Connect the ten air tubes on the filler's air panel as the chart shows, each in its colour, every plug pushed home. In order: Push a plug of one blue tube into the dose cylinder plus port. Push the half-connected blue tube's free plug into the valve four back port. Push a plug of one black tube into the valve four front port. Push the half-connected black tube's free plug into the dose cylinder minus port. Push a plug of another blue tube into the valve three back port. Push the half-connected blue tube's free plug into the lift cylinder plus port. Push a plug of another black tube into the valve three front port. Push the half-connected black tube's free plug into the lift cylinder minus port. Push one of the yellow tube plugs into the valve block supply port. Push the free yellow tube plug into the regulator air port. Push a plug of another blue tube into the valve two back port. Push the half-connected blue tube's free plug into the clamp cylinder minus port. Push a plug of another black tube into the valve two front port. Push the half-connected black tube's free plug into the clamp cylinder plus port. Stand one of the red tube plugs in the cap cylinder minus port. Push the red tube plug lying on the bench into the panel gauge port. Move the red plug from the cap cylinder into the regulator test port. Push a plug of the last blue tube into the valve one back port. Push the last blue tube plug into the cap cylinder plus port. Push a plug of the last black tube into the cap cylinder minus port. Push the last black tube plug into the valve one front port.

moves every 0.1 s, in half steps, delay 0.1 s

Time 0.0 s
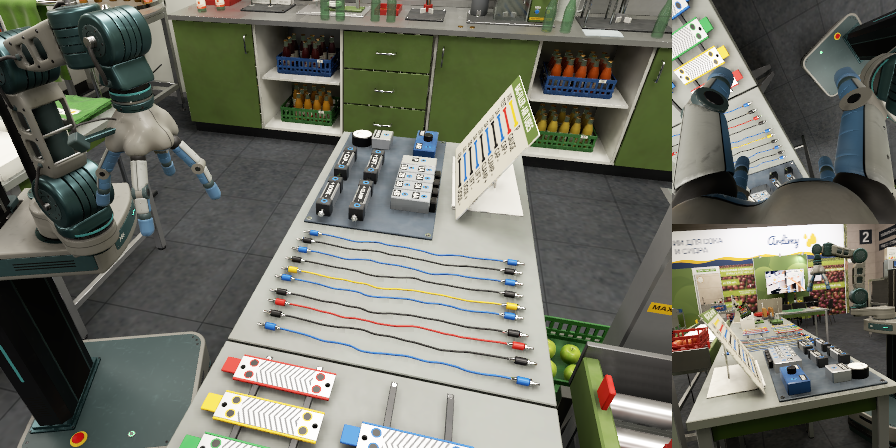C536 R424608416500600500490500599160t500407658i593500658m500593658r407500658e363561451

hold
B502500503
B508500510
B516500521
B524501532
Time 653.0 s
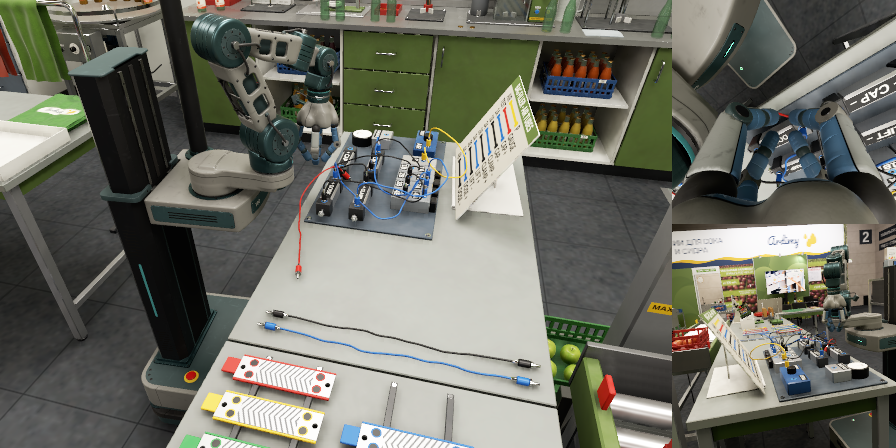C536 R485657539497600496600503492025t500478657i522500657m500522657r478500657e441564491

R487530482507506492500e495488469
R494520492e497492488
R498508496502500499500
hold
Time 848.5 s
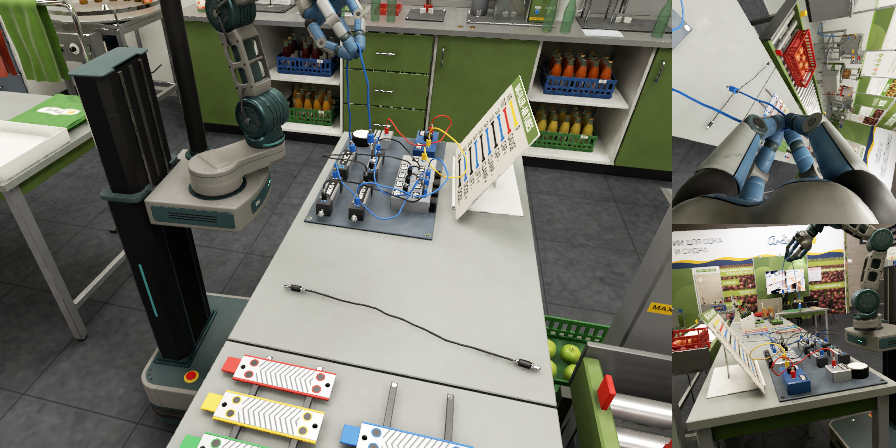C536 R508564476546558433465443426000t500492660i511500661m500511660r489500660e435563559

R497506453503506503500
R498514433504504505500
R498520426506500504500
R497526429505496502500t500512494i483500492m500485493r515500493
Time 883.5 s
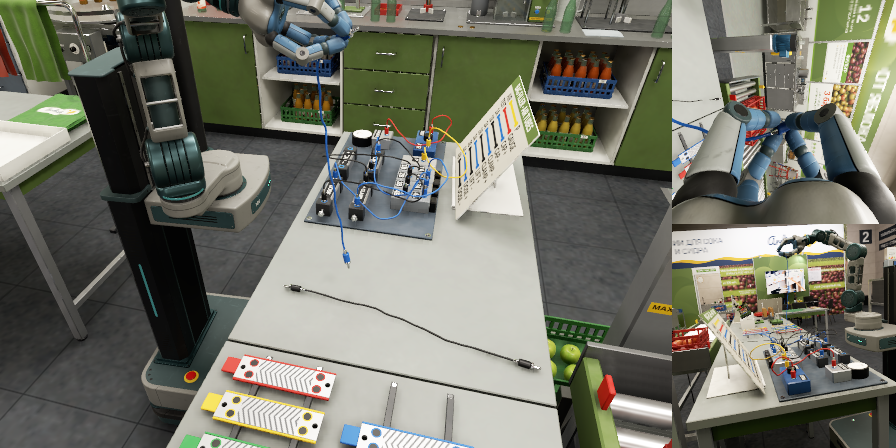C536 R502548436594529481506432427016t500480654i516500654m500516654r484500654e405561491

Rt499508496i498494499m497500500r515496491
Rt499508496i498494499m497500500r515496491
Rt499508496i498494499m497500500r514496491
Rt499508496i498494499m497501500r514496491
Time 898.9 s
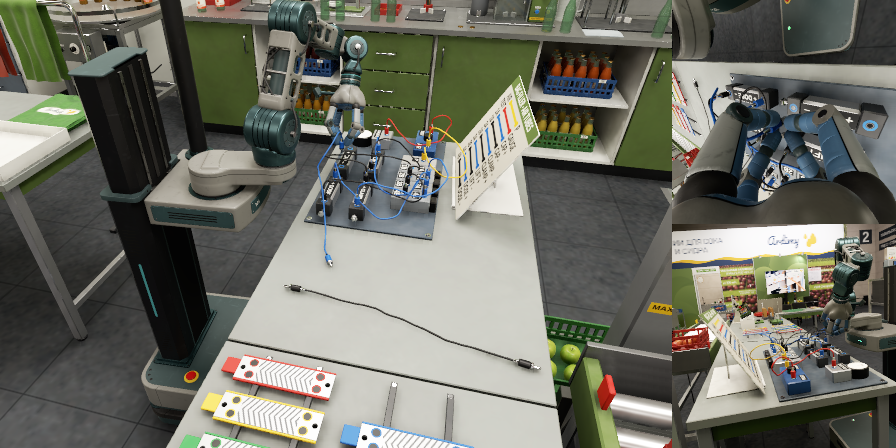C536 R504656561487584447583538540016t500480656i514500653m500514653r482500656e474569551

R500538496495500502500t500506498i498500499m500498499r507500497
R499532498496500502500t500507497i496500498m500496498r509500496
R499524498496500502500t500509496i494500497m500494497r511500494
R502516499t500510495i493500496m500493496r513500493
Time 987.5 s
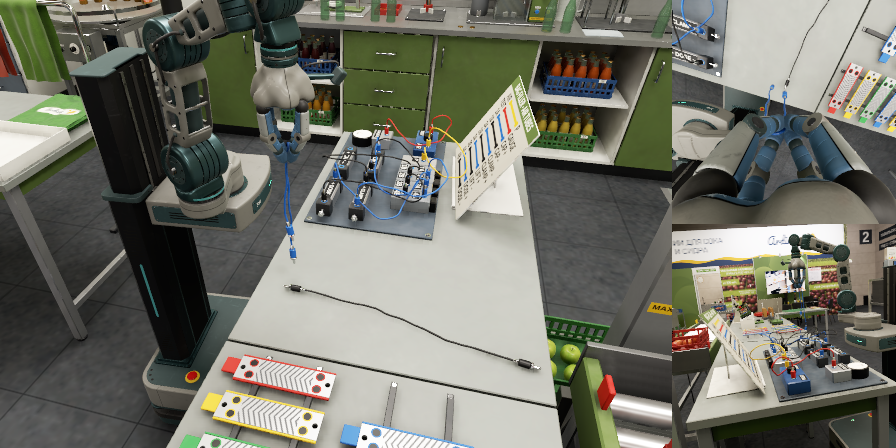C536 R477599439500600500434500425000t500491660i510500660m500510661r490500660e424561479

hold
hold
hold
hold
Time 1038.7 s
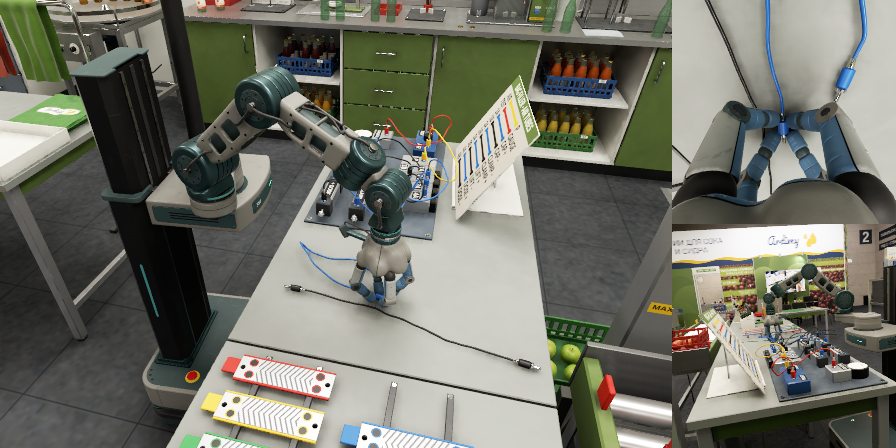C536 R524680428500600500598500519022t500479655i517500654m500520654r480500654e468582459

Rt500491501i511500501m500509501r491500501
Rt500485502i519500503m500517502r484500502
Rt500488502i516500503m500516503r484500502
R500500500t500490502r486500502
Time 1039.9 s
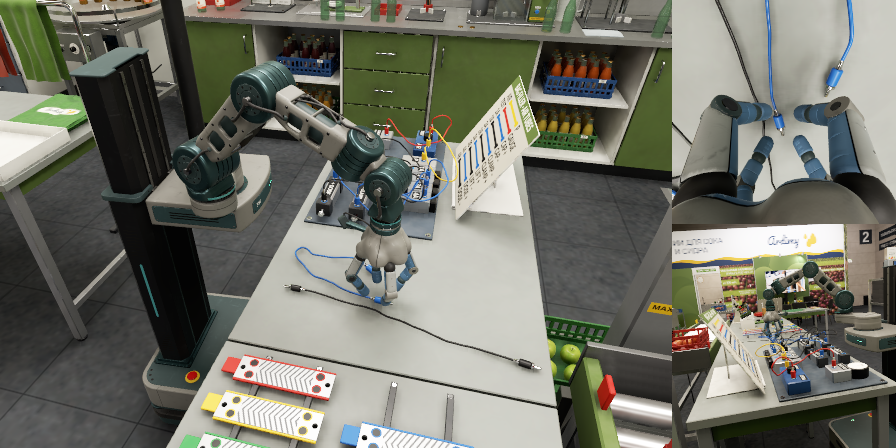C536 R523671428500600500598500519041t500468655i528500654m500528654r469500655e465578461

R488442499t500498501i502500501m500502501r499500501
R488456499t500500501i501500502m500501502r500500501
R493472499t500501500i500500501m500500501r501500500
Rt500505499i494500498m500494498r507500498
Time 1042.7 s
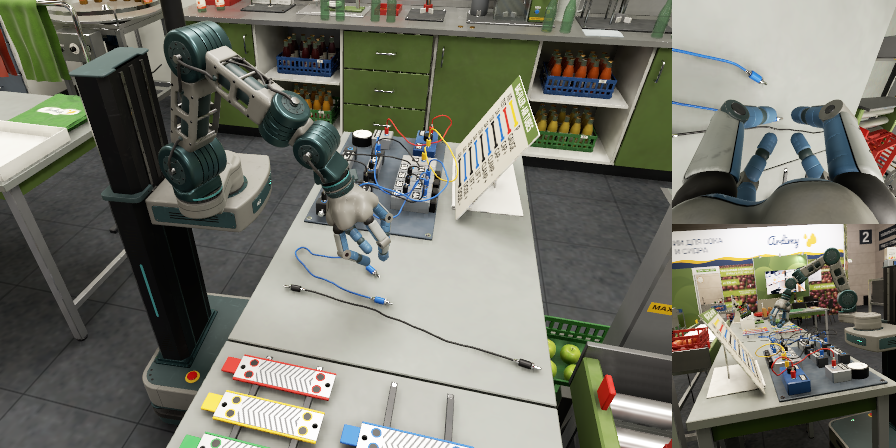C536 R519656437545589491547467418035t500473658i527500657m500527657r473500657e434563473

R493504514495532483500
R490504513493532484500
R491506515492532482500
R492508517492532482500
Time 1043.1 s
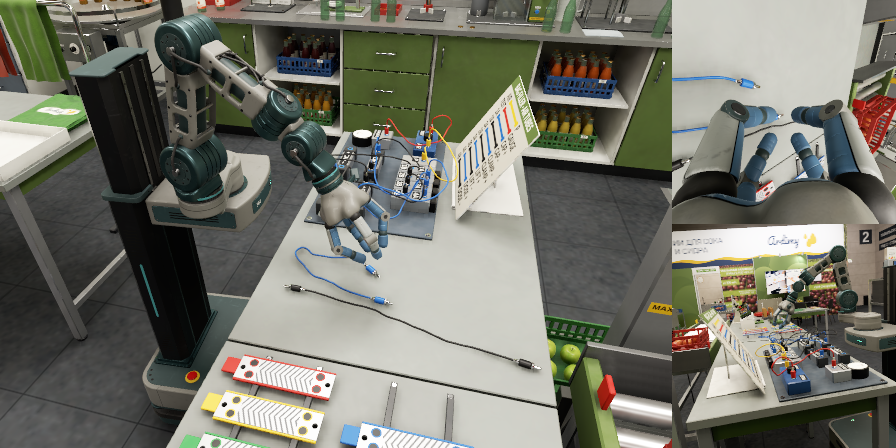C536 R518657439553581475521459411035t500473658i527500657m500527657r473500657e429562478

R489510516491532484500
R489510516489532485500e509502511
R489510516487532486500e522504510
R489510514485530487500e538506516
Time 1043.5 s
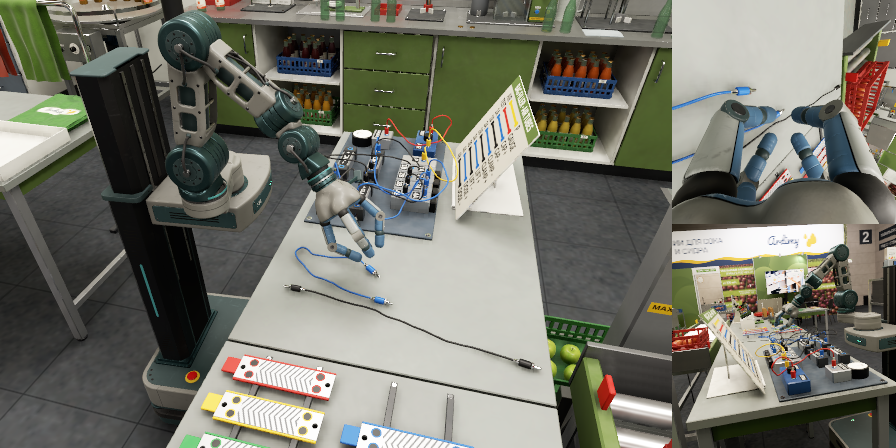C536 R515659442554572456495451413035t500473658i527500657m500527657r473500657e431562481

R493510514485526487500e547508523
R497508512489522490500e545512524
R492506508490518491500e539512524
R494504505493514494500e530512519
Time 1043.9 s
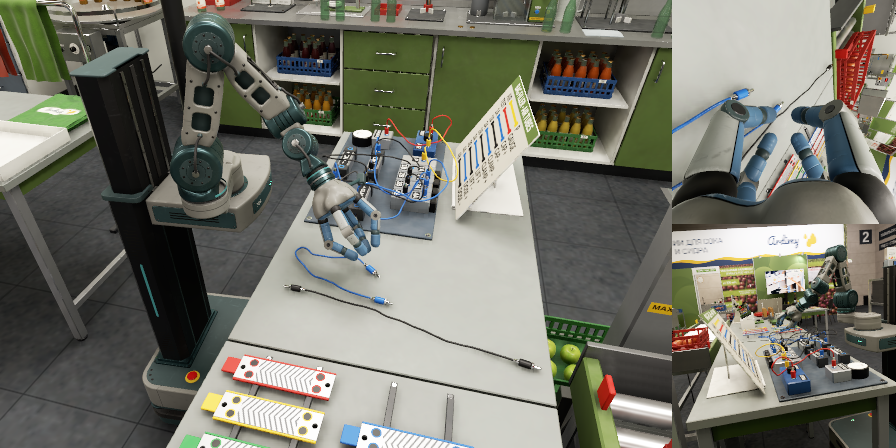C536 R513660444551563442476445420035t500473658i527500657m500527657r473500657e440564486

R500502504
hold
hold
R513512510504496505500
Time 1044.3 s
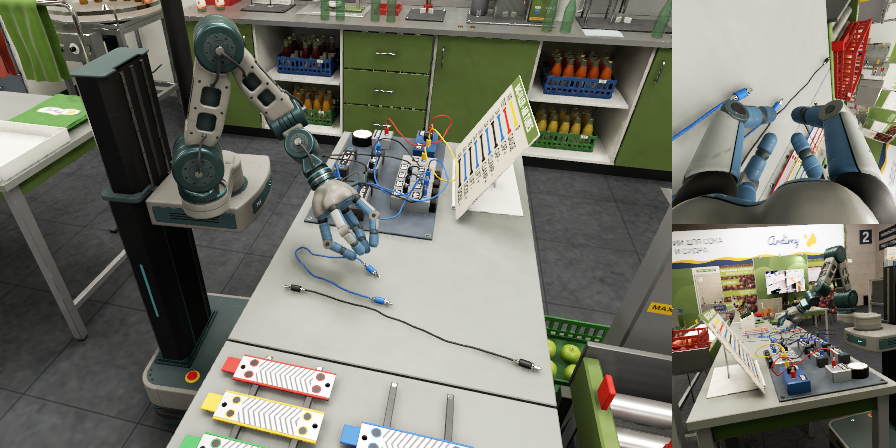C536 R513660445550562439473444421035t500473658i527500657m500527657r473500657e441565487

R527524521511492510500e507508497
R531538521518488516500
R526544515521486517500
R521548508516490512500
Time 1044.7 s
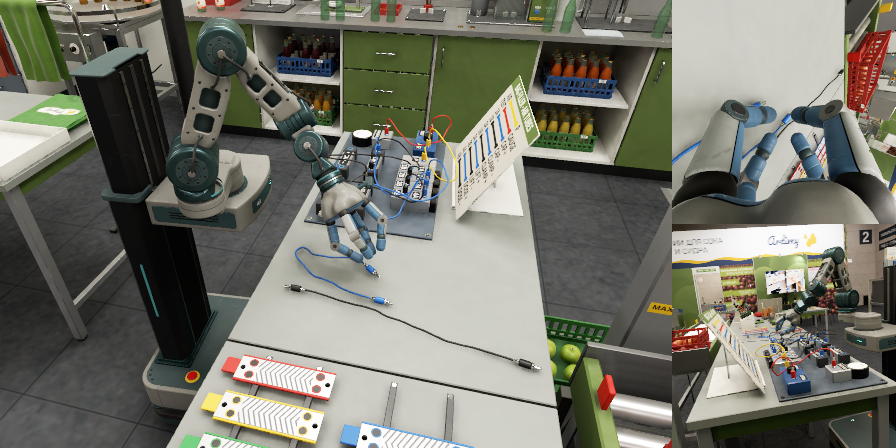C536 R519668449547573450485451414035t500473658i527500657m500527657r473500657e445566486

R511548504
R503538503
R500526500
R500514500
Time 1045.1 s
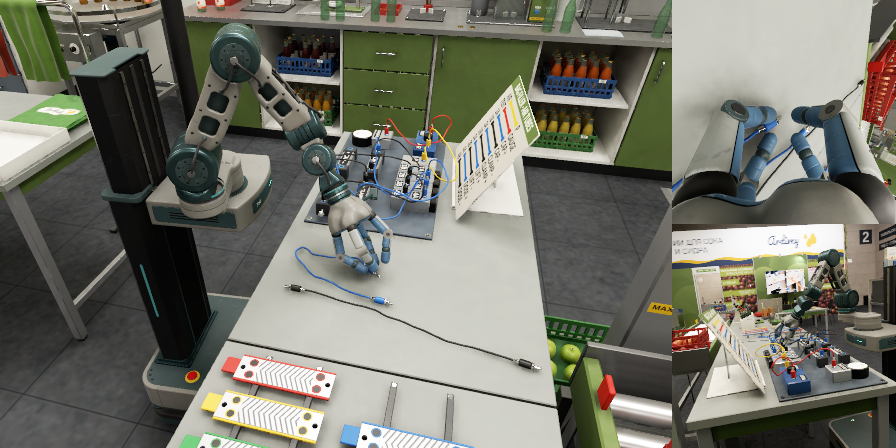C536 R521676449546575454488454412035t500473658i527500657m500527657r473500657e451569485

hold
R500500500
hold
Rt500505500i496500500m500496500r504500500
R500500500
R500502500t500505500i496500500m500495500r504500500
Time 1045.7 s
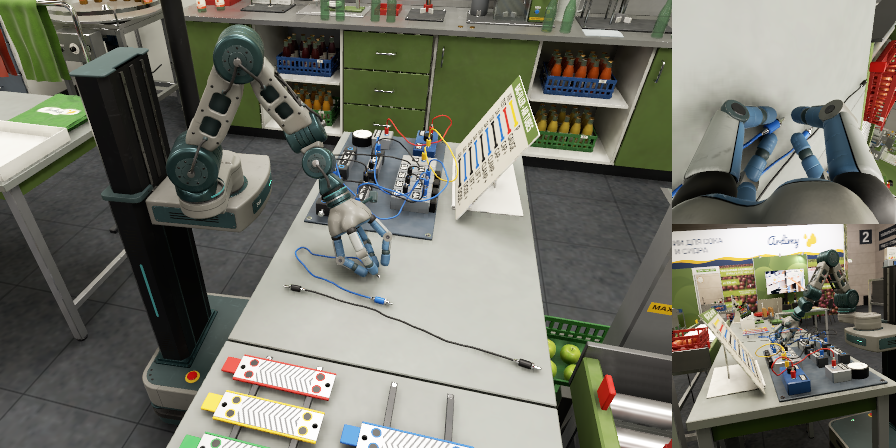C536 R520677449546576454488454412031t500475658i525500657m500526657r474500657e452569485

Rt500505500i496500500m500495500r504500500
R500502500t500504500i496500500m500495500r504500500
Rt500500499i496500500m500495500r499500500
Rt500499500i495500500m500496500r499500500
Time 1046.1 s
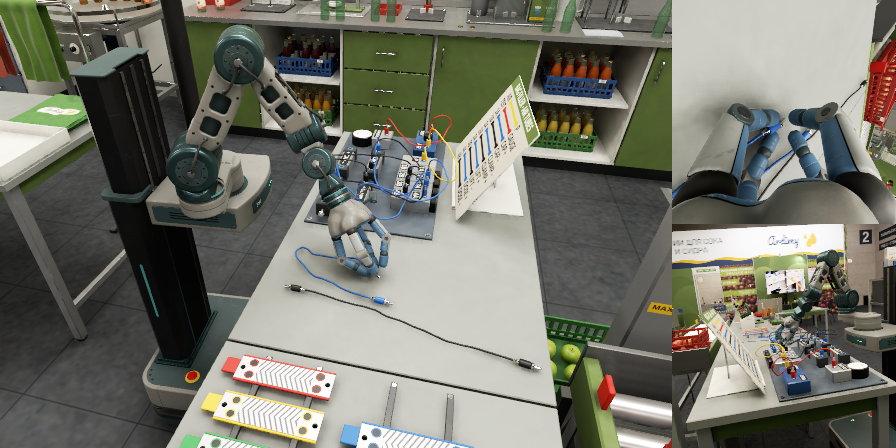C536 R520677449546576454488454412021t500480658i521500657m500520657r477500658e452569485

Rt500504498i496500498m500497498r505500498
Rt500511496i490500494m500490494r514500494
Rt500515493i484500490m500483490r521500490
Rt500514493i485500491m500484491r521500489
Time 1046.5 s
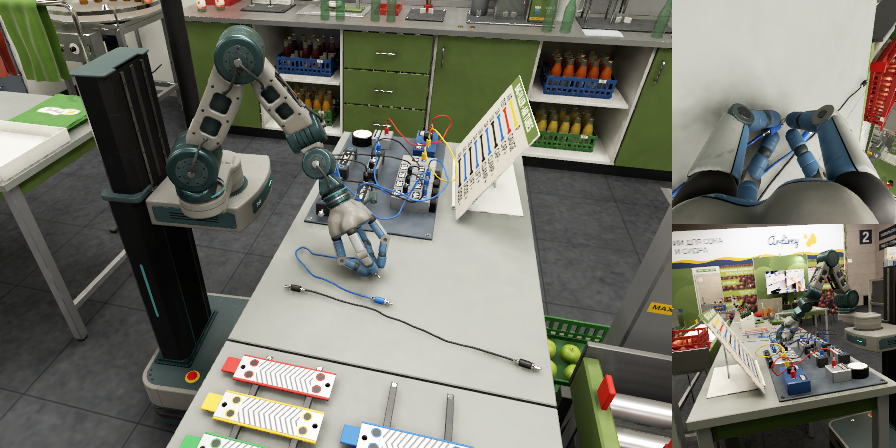C536 R520677449546576454488454412012t500482657i513500654m500513654r479500657e452569485

R500496500m500489494
R500476500
R500460500i491500495
R500468500
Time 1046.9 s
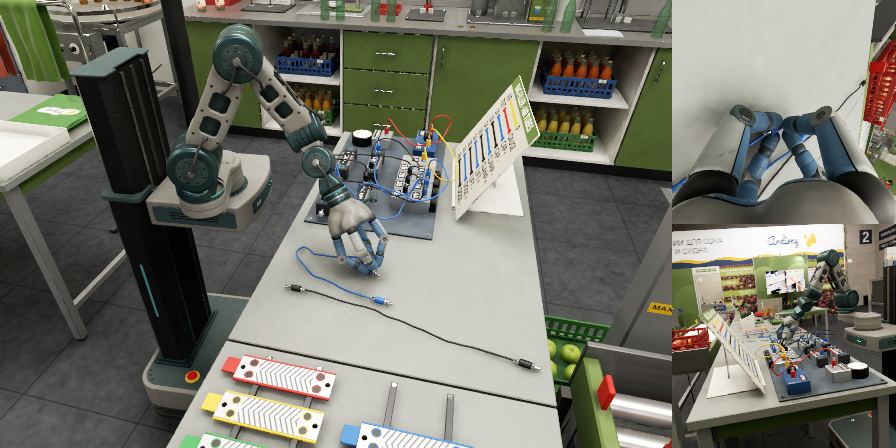C536 R521674449546575454487454412006t500484656i510500652m500509652r479500657e448567485

R500488500
hold
hold
R504480498504494505500
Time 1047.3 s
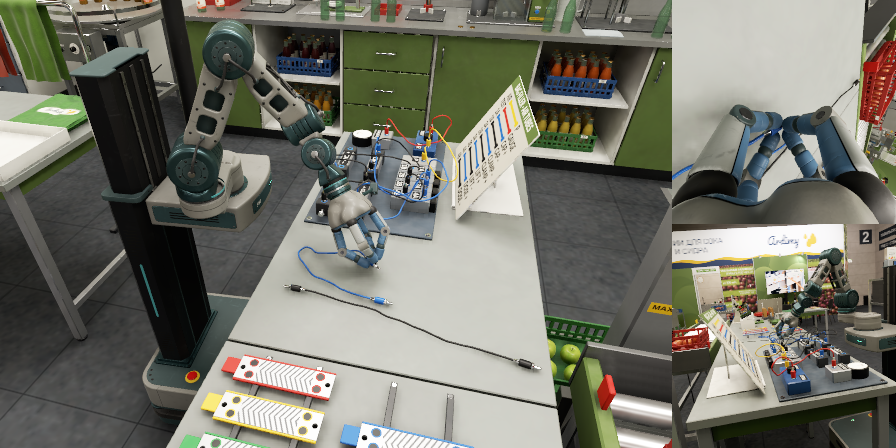C536 R520671449546576454488454412006t500484656i510500652m500509652r479500657e447567485

R508458499508486508500
R509436500509478511500t500511495m500492495r520500490
R511426504511472515500
R512424508512468517500
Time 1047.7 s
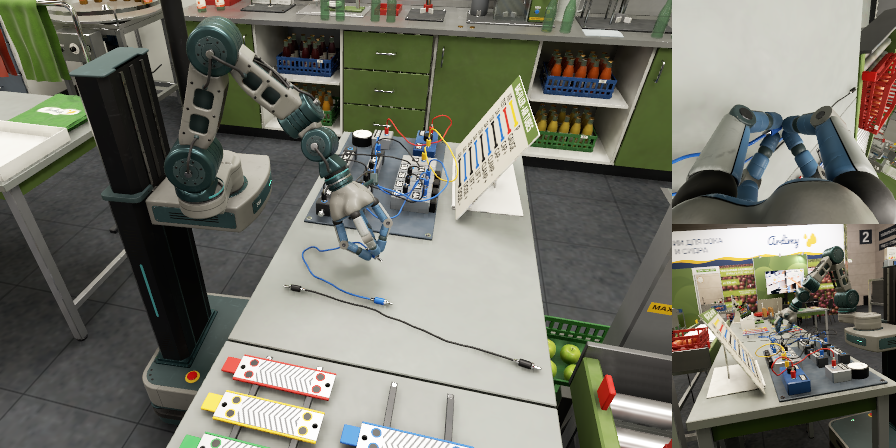C536 R522662450546581463501458409006t500484656i510500652m500509652r479500657e436563481

R510428509512466517500
R509430509511466515500t500510495i492500496
R508434512509466516500
R505436515507464516500
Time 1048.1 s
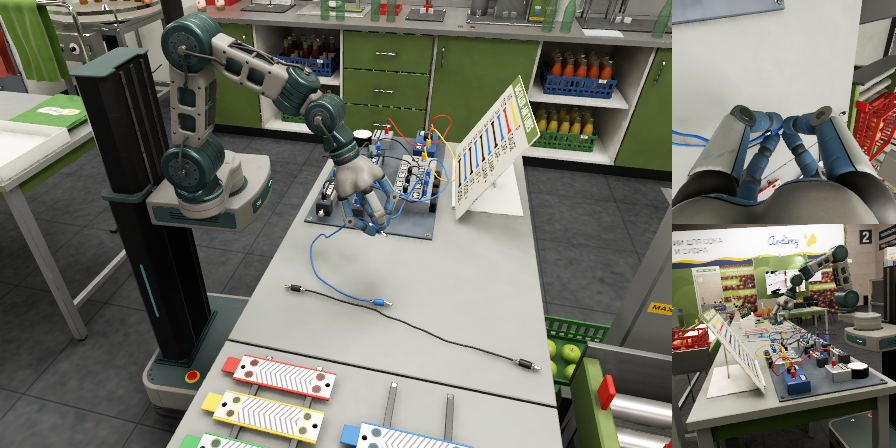C536 R524646452543588481528467410006t500484656i510500652m500510652r479500657e430562480

R505438522505464515500
R504440524504464514500
R505444526504464514500
R505450526503464516500
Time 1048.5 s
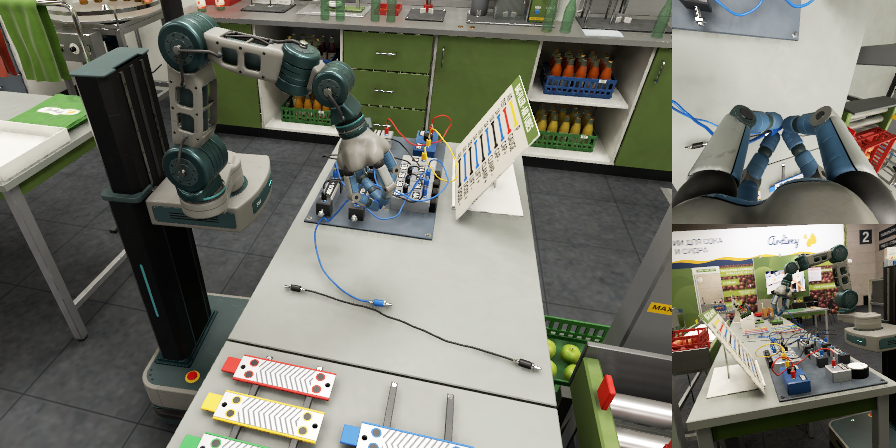C536 R524633457537593494554474420006t500484656i510500653m500510652r479500657e432562479

R507458530501464517500
R508466532500464515500
R508474532499464513500
R506482532498464516500
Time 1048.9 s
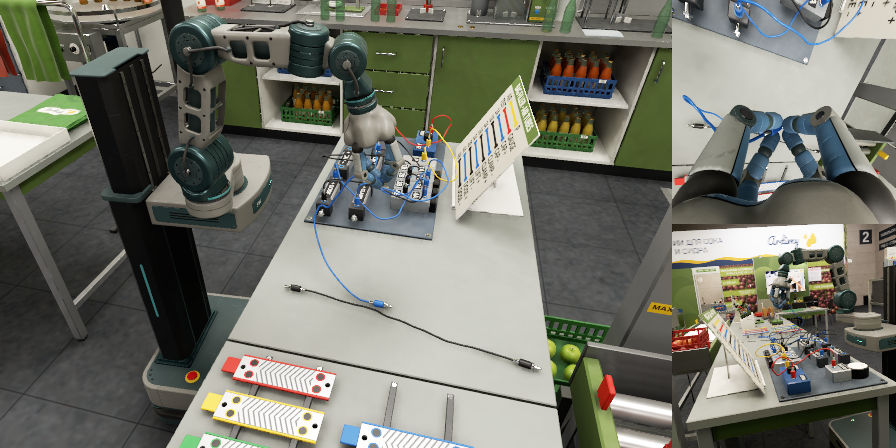C536 R525624464527596503576481438006t500484656i510500653m500510652r479500657e439563478

R508488534497466517500
R510492537497466517500
R511494539497466517500
R511496539494466516500
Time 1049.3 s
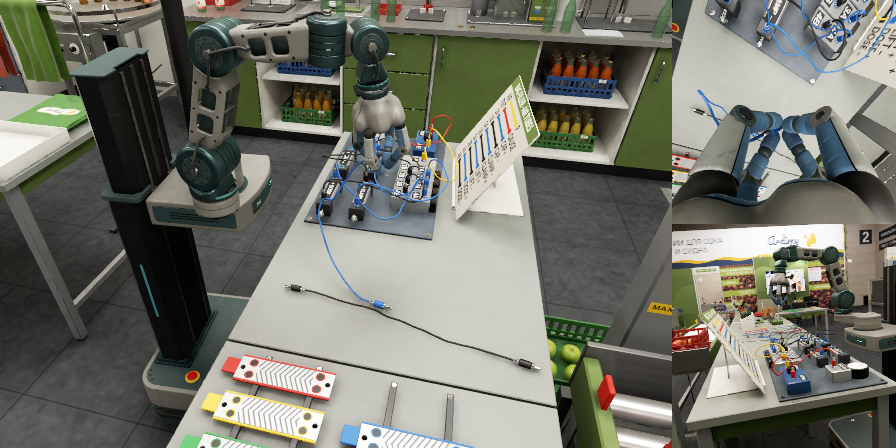C536 R526622471514599505591489460006t500484656i510500653m500510652r479500657e449564478

R510498542492466517500
R509496544491466515500
R512496547492464512500
R510496548492464512500
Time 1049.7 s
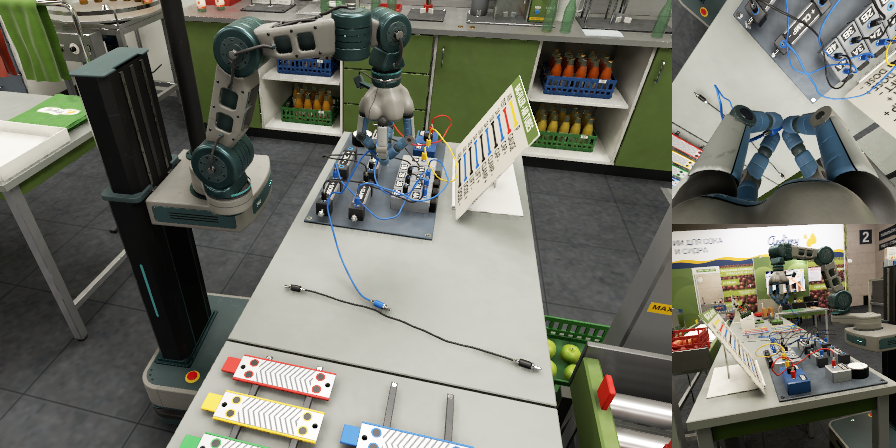C536 R528621480502600501599498485006t500484656i510500653m500510652r479500657e459564483

R511494550493464510500e540500530
R515494553494464505500e533500529
R517494554497462503500e524500529
R521492556499462503500e519496533
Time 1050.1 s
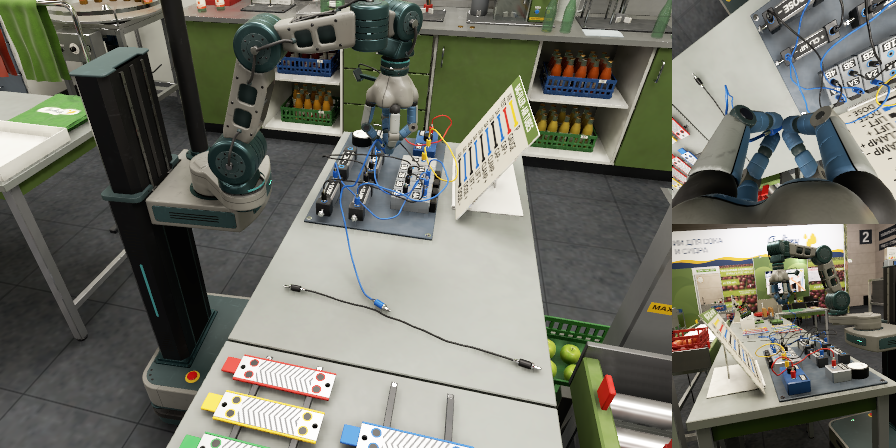C536 R530619491497600496599503513006t500484656i510500653m500510652r479500657e465564489

R526488558502462499500e520494539
R534488562503462497500e518494547
R538488562504462498500
R543486562504462498500
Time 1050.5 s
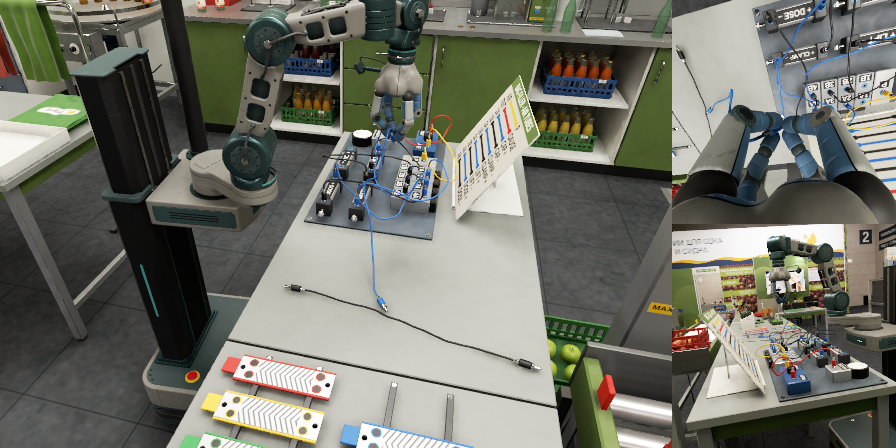C536 R536618504499600497591502540006t500484656i510500653m500510652r479500657e469563499

R545484563504462498500
R544484559504462498500
R541486558504462498500
R535492554504462498500
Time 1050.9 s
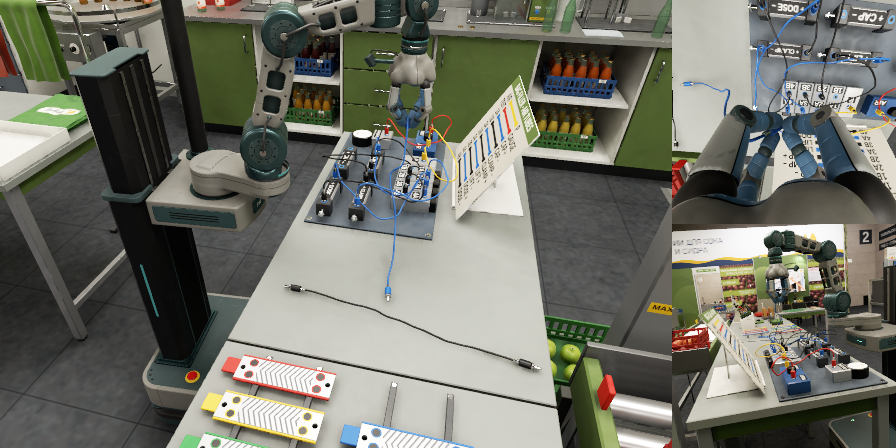C536 R545615517499600500576500565006t500484656i510500653m500510652r479500657e476564510

R527500551502462499500
R521510548502462499500
R518516545502462499500
R516524541502462499500
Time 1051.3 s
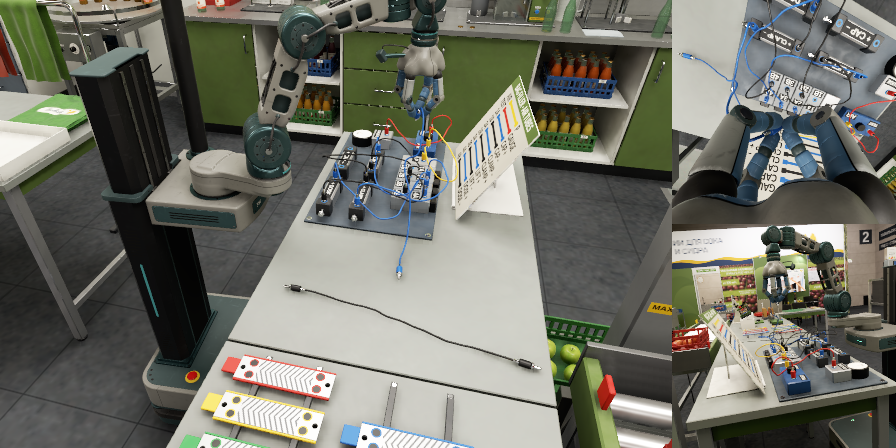C536 R551616528499600502555499584006t500484656i510500653m500510652r479500657e483567515

R514528537502466499500
R508518523500478500500
R501506508
hold
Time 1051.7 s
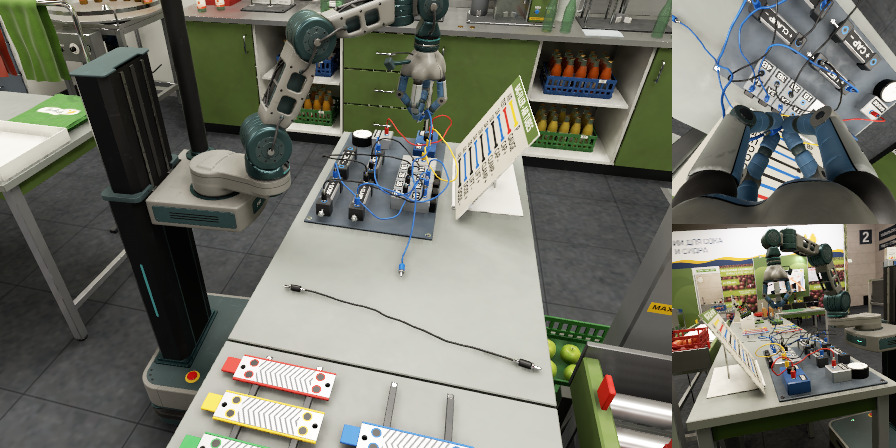C536 R553620534498600502537498593006t500484656i510500653m500510652r479500657e486568517

hold
hold
hold
R506516515502484499500
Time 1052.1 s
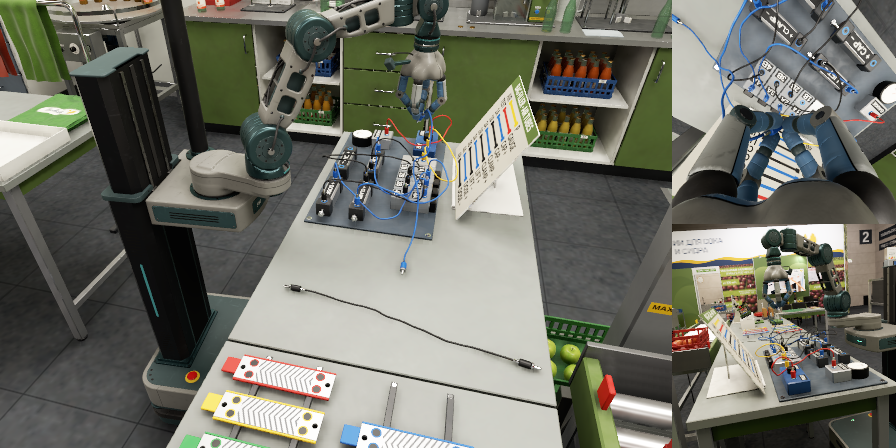C536 R553620535498600502537498593006t500484656i510500653m500510652r479500657e486568517

R514534531502468499500
R518542540500462500500
R519542542497462499500
R522540540492464492500
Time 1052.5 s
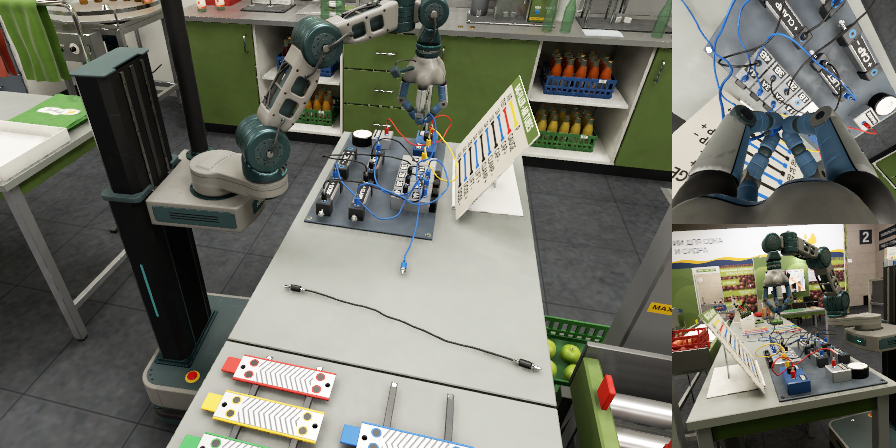C536 R556627541498600502515498599006t500484656i510500653m500510652r479500657e491574520

R528536538488468488500
R527534536484470483500
R524536533482474479500
R517540523480480474500
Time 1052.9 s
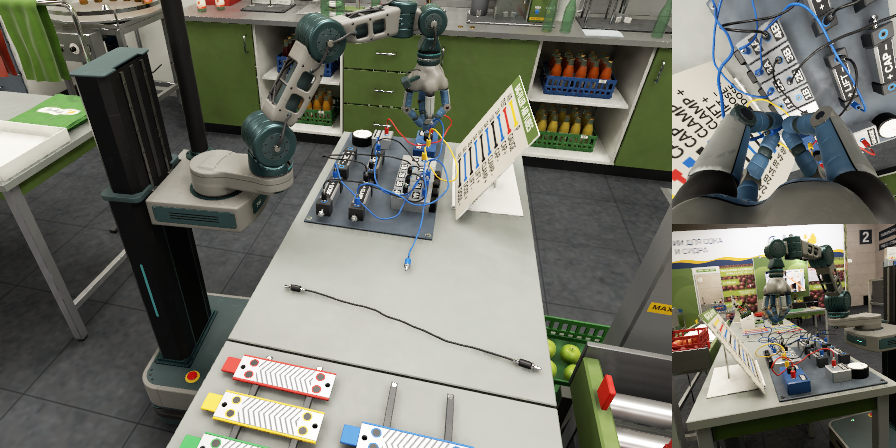C536 R561635549507600494491507599006t500484656i510500653m500510652r479500657e490571531

R513544514478486470500
R508546512475492469500
R502544510477496469500
R500540504481498471500
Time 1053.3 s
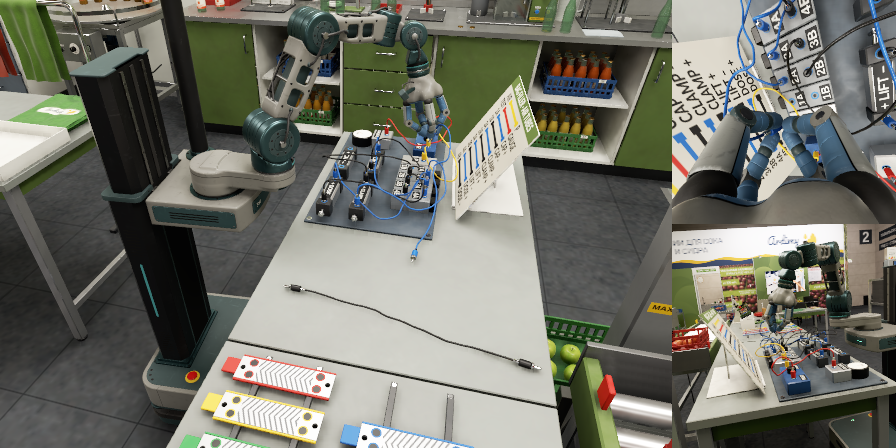C536 R565645552528594480485525596006t500484656i510500653m500510652r479500657e485570535

R498532501483500477500
R498524501487500482500
R499518503491500484500
R498508501494500492500
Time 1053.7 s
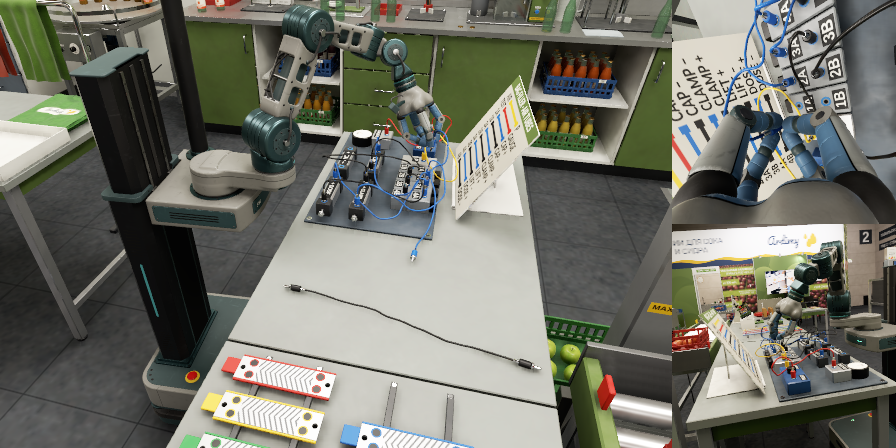C536 R565651553543585471490537592006t500484656i510500653m500510652r479500657e483570538

hold
hold
hold
R493516499
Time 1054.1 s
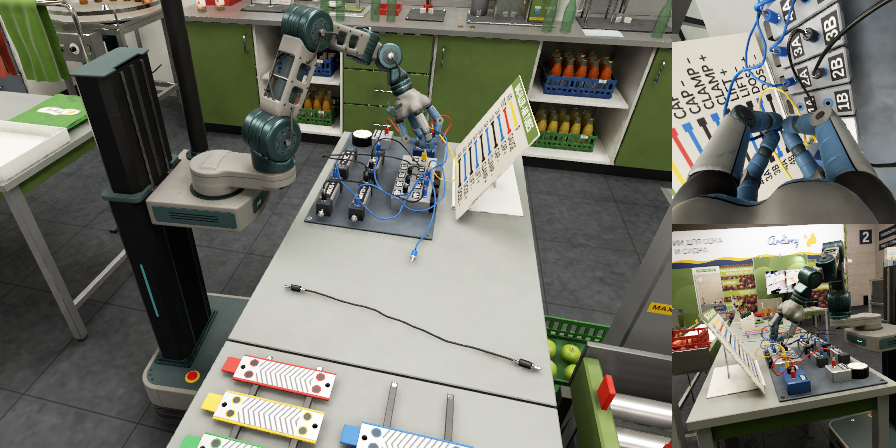C536 R565652553545584469490539592006t500484656i510500653m500510652r479500657e483570539

R486534498499500498500
R484540498498500496500
R487540499
R491536500499500498500
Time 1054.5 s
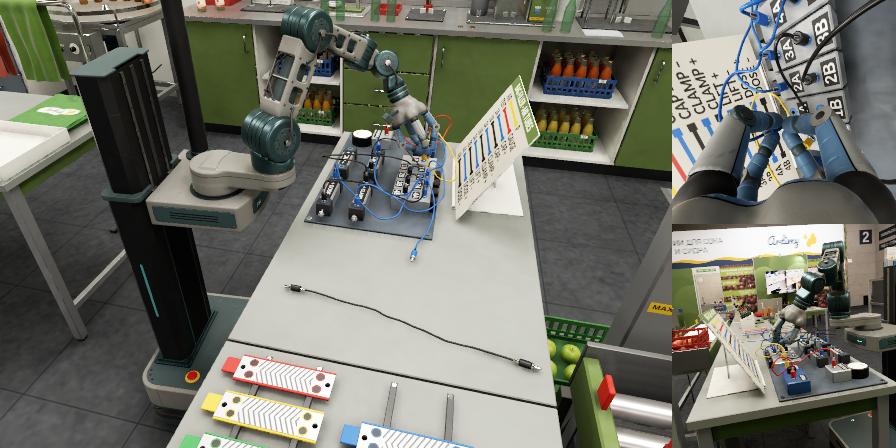C536 R562658552546583469491540591006t500484656i510500653m500510652r479500657e483571540

R496530500498500496500
R498516501499500498500
hold
hold
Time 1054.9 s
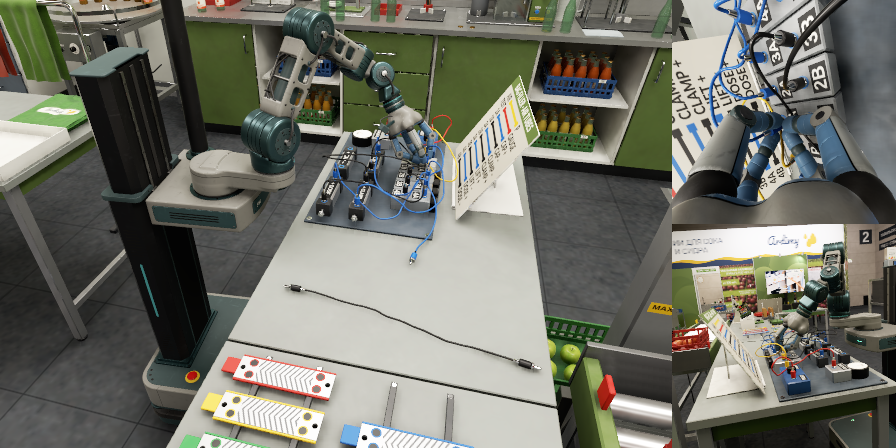C536 R561663552548582468492541591006t500484656i510500653m500510652r479500657e484572541

hold
hold
R500502500
R500506500
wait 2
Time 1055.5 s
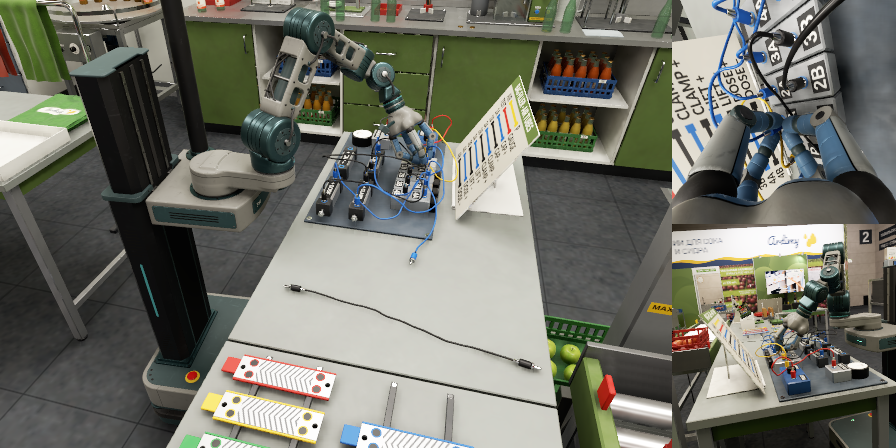C536 R561664552547582468492541591006t500484656i510500653m500510652r479500657e484572541

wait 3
R500500500
R500502500
hold
hold
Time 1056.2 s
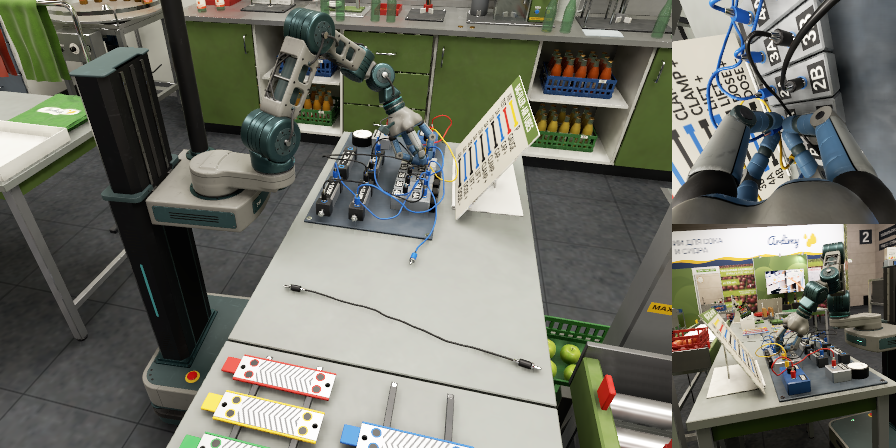C536 R561665552547582468492541591006t500484656i510500653m500510652r479500657e484572541

hold
hold
hold
R500502500
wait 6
R500502500
hold
R500502500
hold
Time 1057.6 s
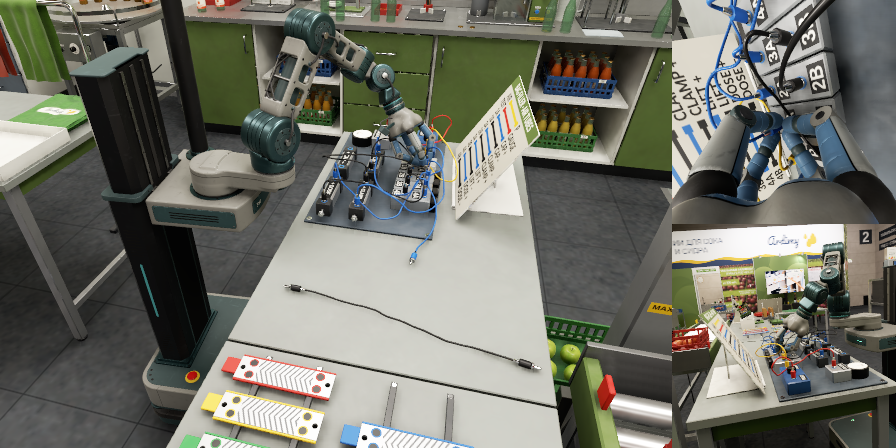C536 R561665552548582468492540591006t500484656i510500653m500510652r479500657e484572542

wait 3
R502498499
R504494498
R511494495500494500500
R516498493500488500500
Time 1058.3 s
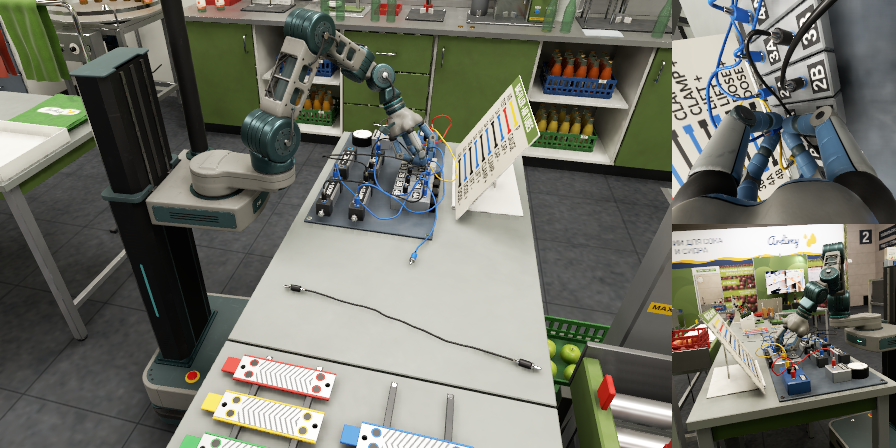C536 R562664552548582468491541591006t500484656i510500653m500510652r479500657e484572541

R519500489500484500500
R522500490500484500500
R520498491500488500500
R518500492500492500500
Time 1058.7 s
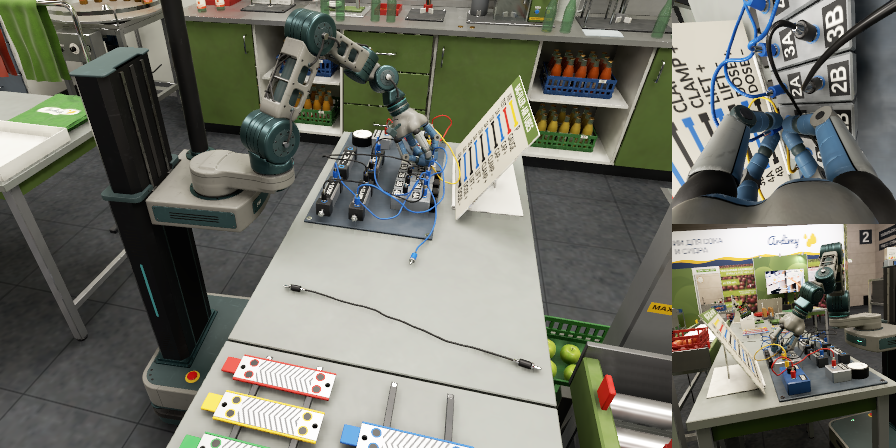C536 R567664551551582473481541589006t500484656i510500653m500510652r479500657e485572537

R510500493
hold
R494498505501506497500
R484498509499512498500
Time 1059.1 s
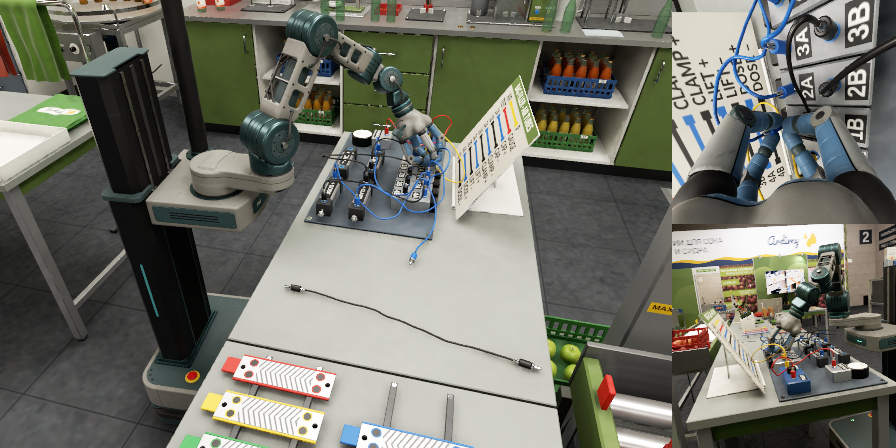C536 R568664550551582474480541589006t500484656i510500653m500510652r479500657e485572537

R482498513500516500500
R483498512500520500500
R490500507500514500500
R497500503
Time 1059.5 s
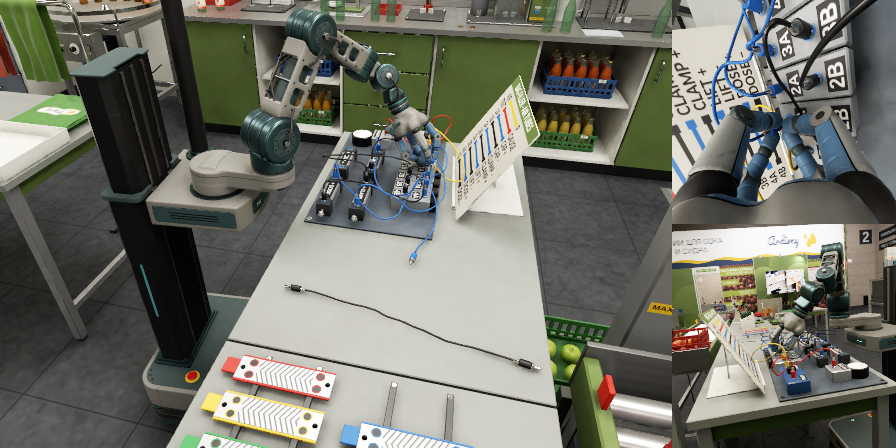C536 R565664552548582468491541591006t500484656i510500653m500510652r479500657e485573542

hold
hold
hold
R500502500t500511495i491500495m500491495
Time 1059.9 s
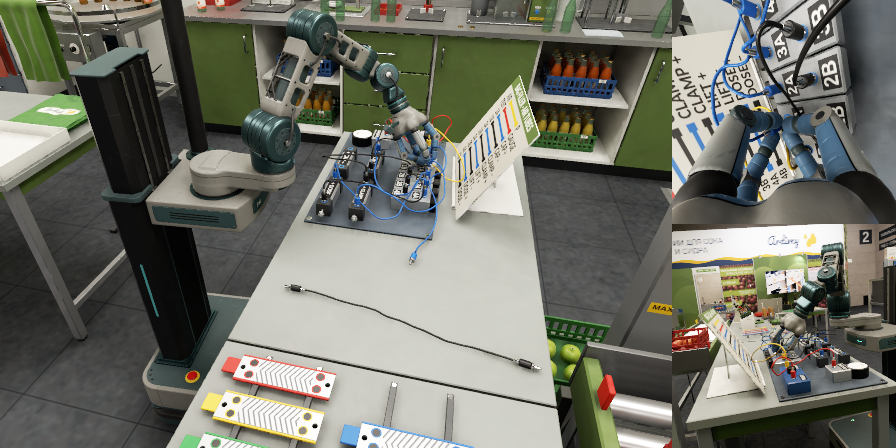C536 R565664552548582468491541591006t500484656i510500653m500510652r479500657e485573542

R501504497t500512494i490500494m500490494r522500489
R501508497
R499508498
hold
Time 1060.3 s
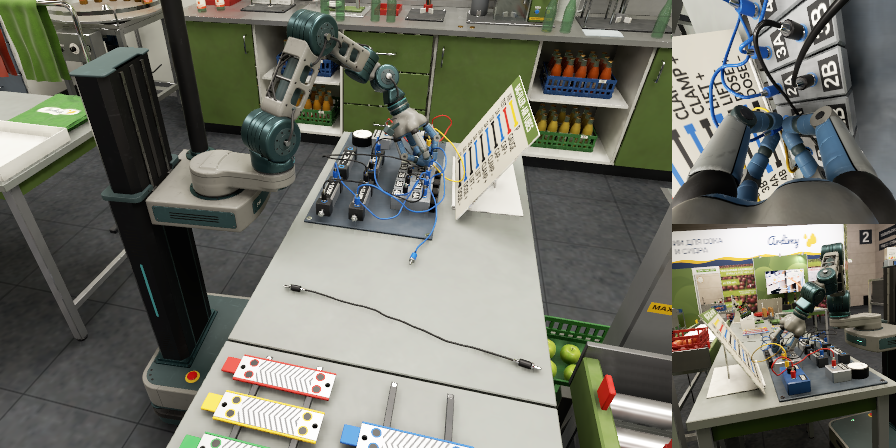C536 R565665552548582468491541591006t500485656i510500653m500509652r479500657e486573542

hold
hold
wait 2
R502502499
R502504499
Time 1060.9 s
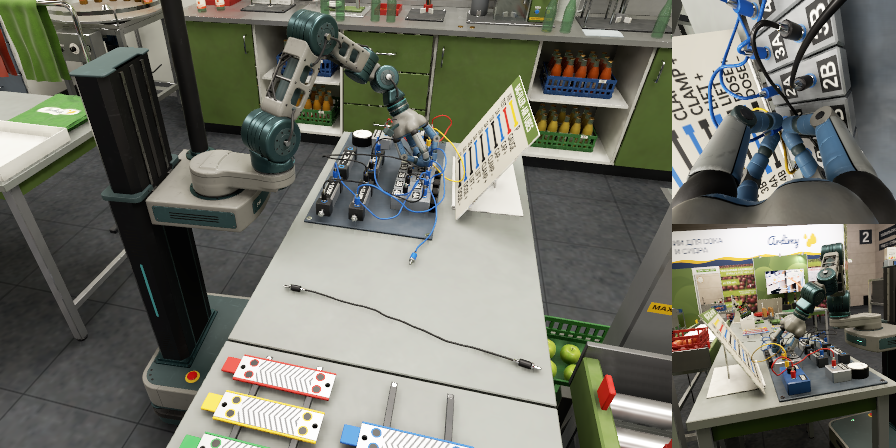C536 R565665551548582468491541591006t500485656i510500653m500509652r479500657e486573542

hold
hold
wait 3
R500504500
hold
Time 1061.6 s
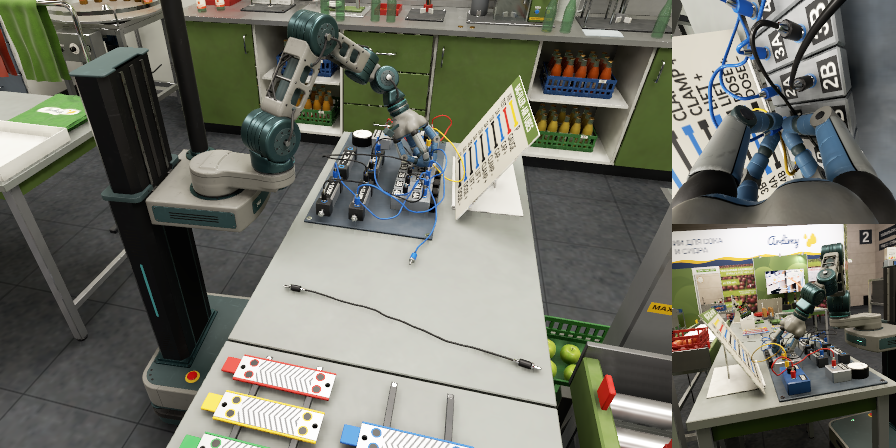C536 R565666551548582468492541591006t500485656i510500653m500509652r479500657e486573542

hold
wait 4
R500504500
R500506500
hold
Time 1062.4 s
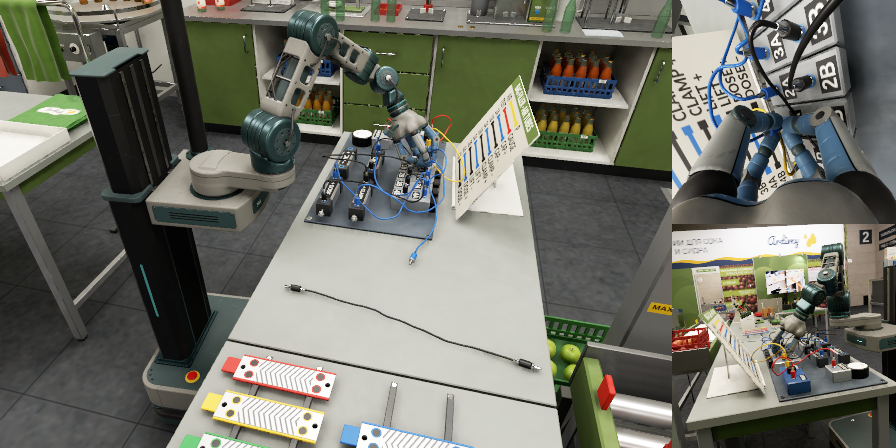C536 R565666552548582468492541591006t500485656i510500653m500509652r479500657e486573542

hold
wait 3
R502506499
hold
hold
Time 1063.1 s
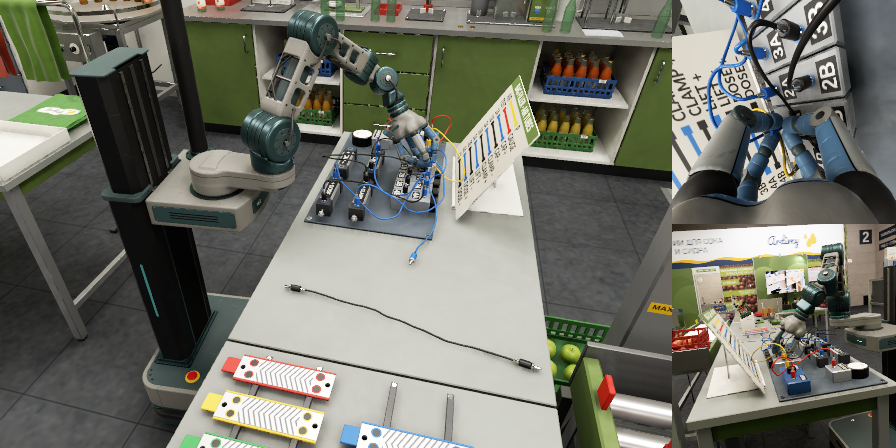C536 R565666551548581468492541591006t500485656i510500653m500509652r479500657e486573542

R500506500
hold
hold
hold
